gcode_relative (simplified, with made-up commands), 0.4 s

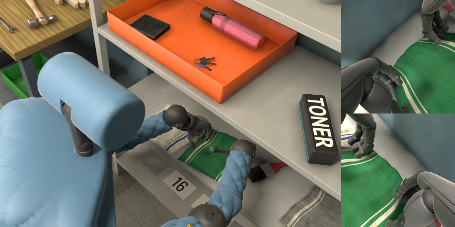R 662 211 19, 0 0 -100, 55 84 0, 44, tips 17 16 124, 26 77 125, 6 77 124, -15 77 121. L 547 327 19, 0 0 -100, -84 -54 0, 44, tips 17 -17 123, 26 -77 124, 6 -77 124, -15 -77 121. Camera 289 -519 1087, 12 68 -73, 99 -16 2

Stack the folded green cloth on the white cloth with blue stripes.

T1 G91 G1 X-3.3 Y-3.1 Z1.6 A0.0 B0.0 C0.0 S43.7
T2 G91 G1 X0.7 Y-8.2 Z1.8 A0.0 B0.0 C0.0 S44.0
T2 M100 (thumb) -1.4 0.9 0.0
